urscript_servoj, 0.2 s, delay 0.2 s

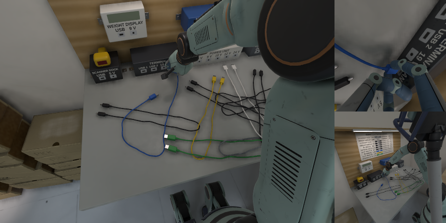R joints -2 14 106 -3 16 4, 576 14 883, 53 0 -85, 85 0 53, 20, tips 0 28 102, 13 1 145, -13 1 145. Torso joints 133. Base. Head -15 56. Camera 55 192 1371, 54 -14 -83, -26 -97 0
servoj([-0.0291, 0.2432, 1.8582, -0.0567, 0.2729, 0.0728])
rq_move(218)
set_thumb([0.000, 0.028, 0.102])
set_index([0.013, 0.001, 0.145])
set_middle([-0.013, 0.001, 0.145])
set_torso([0.133])
set_base([0.000, 0.000, 0.0000])
set_head([-0.2594, 0.9762])

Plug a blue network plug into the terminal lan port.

servoj([-0.0271, 0.2557, 1.8363, -0.0490, 0.2830, 0.0640])
rq_move(245)
set_thumb([0.000, 0.028, 0.101])
set_index([-0.007, -0.002, 0.134])
set_middle([0.007, -0.002, 0.134])
